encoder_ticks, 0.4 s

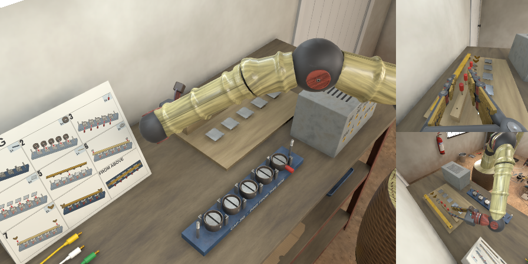R joints -46 57 10 59 -64 90 -50, 699 330 977, 46 -81 -35, -87 -49 0, 30. Torso joints 190. Base. Camera -99 910 1740, 60 -44 -67, -59 -81 0
1527,2699,2158,2725,1317,3072,1478,30,190,0,0,2048

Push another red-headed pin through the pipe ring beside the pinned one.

1533,2726,2163,2709,1314,3059,1494,24,190,0,0,2048
